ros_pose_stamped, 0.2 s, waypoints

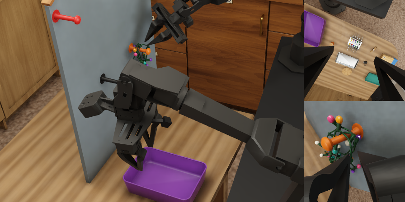R 541 -157 310, 69 33 -64, 72 -44 54, 13. L 302 469 455, -1 -3 -100, -5 100 -3, 66. Camera -32 1136 1177, 32 -72 -62, -93 -35 -8
right_pose: {position: {x: 0.5412, y: -0.1572, z: 0.3103}, orientation: {x: 0.738, y: 0.527, z: 0.417, w: 0.071}}
right_gripper: {position: 0.0133}
left_pose: {position: {x: 0.3016, y: 0.4692, z: 0.4546}, orientation: {x: 0.025, y: -1.000, z: 0.015, w: 0.005}}
left_gripper: {position: 0.0660}

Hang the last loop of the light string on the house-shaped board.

right_pose: {position: {x: 0.5173, y: -0.1723, z: 0.3240}, orientation: {x: 0.724, y: 0.536, z: 0.427, w: 0.077}}
left_pose: {position: {x: 0.3017, y: 0.4693, z: 0.4545}, orientation: {x: 0.025, y: -1.000, z: 0.015, w: 0.005}}
